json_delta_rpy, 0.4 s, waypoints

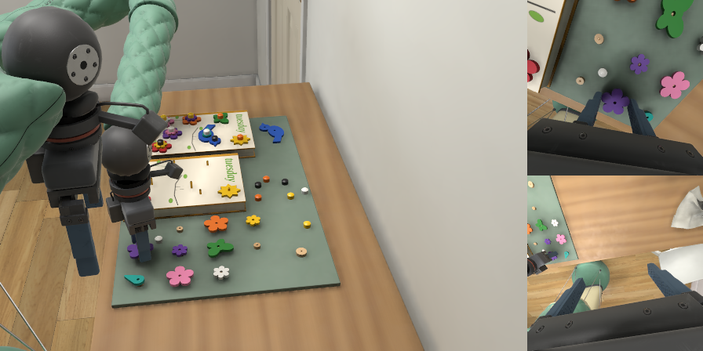R 494 -474 342, 0 0 -100, 0 -100 0, 110. L 518 -146 37, 0 0 -100, 23 -97 0, 46. Camera 594 -1037 775, 14 82 -56, 98 -18 -1

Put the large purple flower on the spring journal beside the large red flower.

{"right": {"position": {"x": -0.5, "y": 0.4, "z": 0.4}}, "left": {"position": {"x": 10.7, "y": 73.6, "z": 35.6}, "rotation": {"roll": 0.0, "pitch": 0.0, "yaw": -6.4}, "grip": 0.32}}
